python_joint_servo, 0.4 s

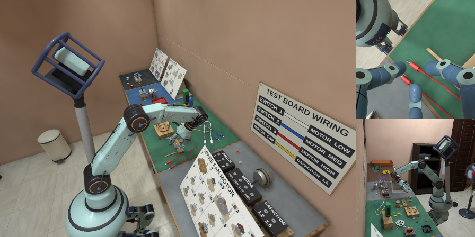R joints -9 27 76 12 103 -5, 390 119 127, -63 12 -77, 76 28 -58, 30, tips 0 -23 146, 20 11 146, -20 11 146. Torso joints 157. Base. Camera 251 -664 899, 18 78 -59, 95 -29 -9
arm.servo_j([-0.162, 0.478, 1.330, 0.201, 1.799, -0.094])
arm.gripper.move(0.030)
arm.move_thumb(0.000, -0.023, 0.146)
arm.move_index(0.020, 0.011, 0.146)
arm.move_middle(-0.020, 0.011, 0.146)
torso.move(0.157)
base.move(0.000, 0.000, 0.000)

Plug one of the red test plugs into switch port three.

arm.servo_j([-0.201, 0.616, 1.201, 0.061, 1.871, -0.102])
